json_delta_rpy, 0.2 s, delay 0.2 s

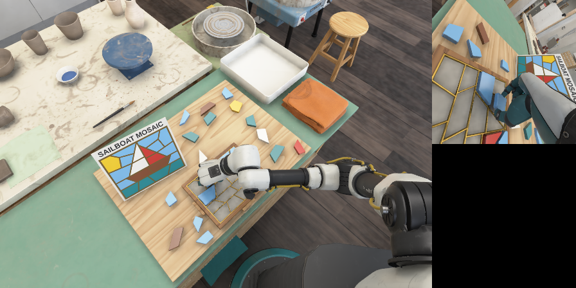R 413 -362 56, 15 -26 -95, 90 44 2, 19, tips 16 22 124, 16 68 125, 7 45 62, -10 43 56, -22 42 50. Base. Camera 330 -31 924, 8 -48 -87, -99 -13 -1

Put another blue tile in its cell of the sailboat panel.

{"arm": {"position": {"x": 0.1, "y": 0.8, "z": -7.9}, "rotation": {"roll": 0.1, "pitch": 0.2, "yaw": -0.2}, "grip": 0.04}}
